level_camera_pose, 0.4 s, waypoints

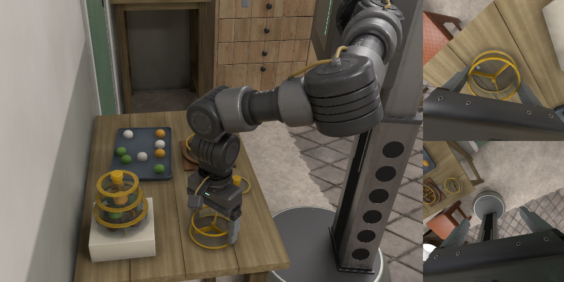R 115 354 1356, 0 100 0, 9 0 100, 110. L 19 665 676, 0 100 0, -77 0 63, 96. Base. Camera 687, 1 55 84, 100 -2 0
R529588589500600500509500600110 L505666419500600500423500563096 B500500500

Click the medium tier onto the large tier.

L505665419500600500423500563090
